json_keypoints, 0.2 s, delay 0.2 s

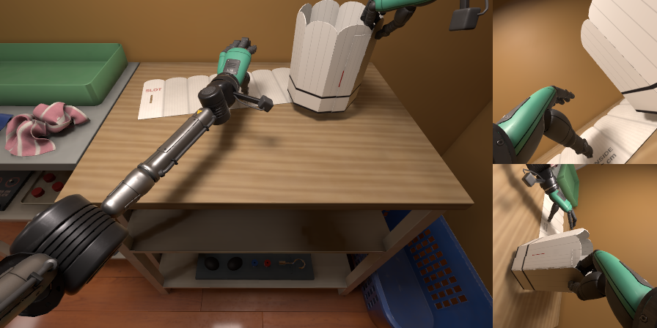R 736 -280 1012, 54 -15 -83, 40 91 9, 0, tips 16 41 124, 21 54 125, 5 52 124, -12 50 122, -28 50 109. L 810 -7 890, 78 -21 -59, -57 15 -81, 96, tips 15 12 123, 21 -106 124, 4 -106 125, -13 -107 122, -28 -104 102. Base. Head 0 36. Camera 180 0 1214, 66 0 -75, 0 -100 0
{"right": {"points": [671.7, -261.5, 1111.6, 732.0, -288.9, 1011.0, 740.0, -270.7, 1012.9], "thumb": [15.7, 41.4, 123.5], "index": [21.3, 53.5, 125.1], "middle": [4.6, 52.0, 124.5], "ring": [-12.1, 49.9, 121.7], "little": [-27.7, 50.3, 109.4]}, "left": {"points": [716.7, 18.4, 960.4, 777.0, 1.3, 842.8, 843.3, -15.8, 936.4], "thumb": [15.0, 12.0, 123.1], "index": [21.1, -105.7, 124.2], "middle": [4.0, -106.2, 125.3], "ring": [-12.5, -106.9, 121.5], "little": [-28.1, -104.4, 102.2]}, "base": [0.0, 0.0, 0.000], "head": [-0.001, 0.628]}

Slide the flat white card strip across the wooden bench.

{"right": {"points": [671.5, -261.7, 1111.7, 731.9, -289.0, 1011.2, 739.9, -270.8, 1013.1], "thumb": [15.7, 55.4, 118.5], "index": [20.2, 41.8, 120.2], "middle": [4.6, 49.0, 123.5], "ring": [-12.1, 47.0, 119.7]}, "left": {"points": [718.2, 20.8, 957.5, 778.5, 3.7, 839.8, 844.7, -13.4, 933.5]}, "base": [-0.2, 0.1, 0.000]}
